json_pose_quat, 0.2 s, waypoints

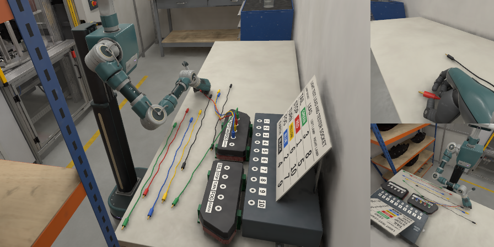R 386 252 6, -30 44 -85, 84 55 -1, 8, tips 18 30 106, 18 64 107, 7 43 73, -10 40 65, -21 40 59. Base. Camera 776 -1198 788, -28 79 -55, 96 27 -10
{"arm": {"position": [0.386, 0.252, 0.006], "rotation": [0.246, -0.459, -0.844, -0.126], "gripper": 0.008, "thumb": [0.018, 0.030, 0.106], "index": [0.018, 0.064, 0.107], "middle": [0.007, 0.043, 0.073], "ring": [-0.010, 0.040, 0.065], "little": [-0.021, 0.040, 0.059]}, "base": [0.000, 0.000, 0.000]}

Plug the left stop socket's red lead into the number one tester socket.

{"arm": {"position": [0.384, 0.257, -0.006], "rotation": [0.245, -0.460, -0.844, -0.125], "gripper": 0.005, "thumb": [0.018, 0.031, 0.105], "index": [0.018, 0.063, 0.107]}}
